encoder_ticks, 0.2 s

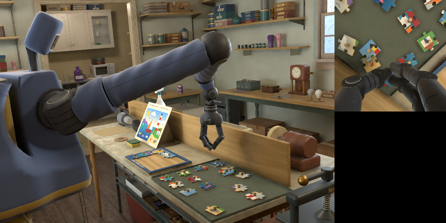R joints 115 34 -122 100 -69 17 35, 797 -219 138, -1 1 -100, -47 88 1, 0, tips 0 -8 176, 15 7 177, -15 6 177. Torso joints 641. Base. Camera -372 -1386 656, 60 78 -20, 78 -62 -8
3351,2438,662,3184,1262,2242,2443,0,0,-8,176,15,7,177,-15,6,177,641,0,0,2048

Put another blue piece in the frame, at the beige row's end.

3354,2470,679,3178,1247,2252,2525,14,0,-20,177,15,18,178,-15,18,178,641,0,0,2048
